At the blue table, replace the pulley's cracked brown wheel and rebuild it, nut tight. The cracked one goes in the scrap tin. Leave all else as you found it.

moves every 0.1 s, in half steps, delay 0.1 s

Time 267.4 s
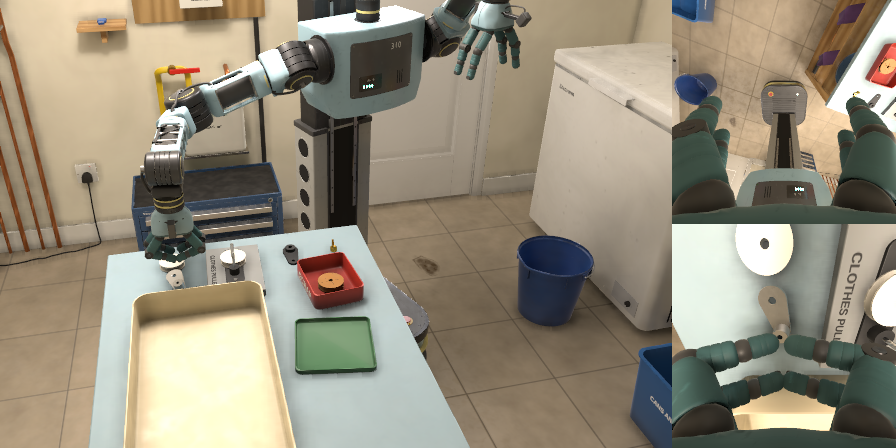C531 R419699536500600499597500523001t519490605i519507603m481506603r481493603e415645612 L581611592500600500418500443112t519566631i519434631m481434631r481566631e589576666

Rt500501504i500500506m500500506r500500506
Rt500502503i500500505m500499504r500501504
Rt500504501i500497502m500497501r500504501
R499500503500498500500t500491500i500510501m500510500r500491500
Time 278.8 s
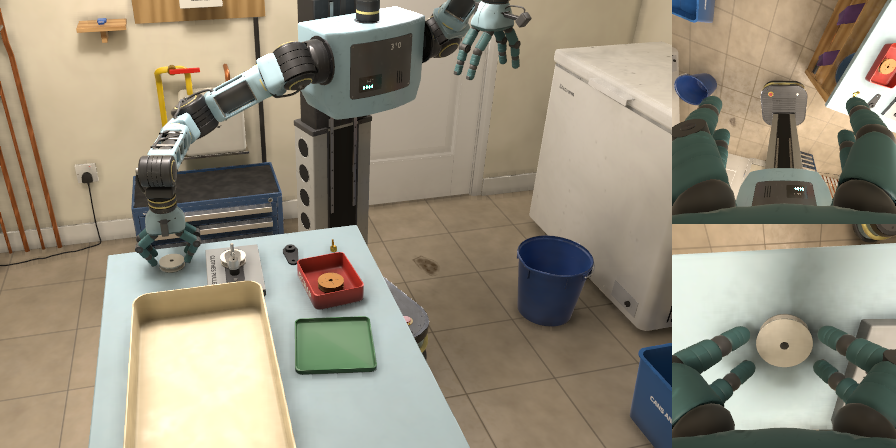C531 R408713556500600500598500521057t519464619i519537619m481537619r481464619e413657632 L581611592500600500418500443112t519566631i519434631m481434631r481566631e589576665

R502518503t500508494i500492494m500492494r500508494
R501510502
R501508502
R499506503t500504496i500496496m500496496r500504496
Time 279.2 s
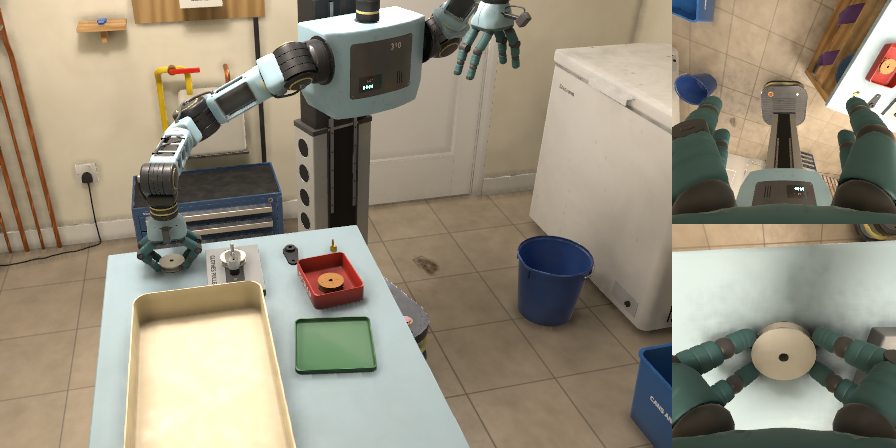C531 R409716556500600500598500521043t519471614i519530614m481530614r481470614e414659632 L581611592500600500418500443112t519566631i519434631m481434631r481566631e589576665

R499504503t500500499i500499500m500499500r500501500
Rt500503500i500494499m500494499r500506499
Rt500506498i500489496m500489496r500511496
Rt500510496i500484493m500484493r500516493
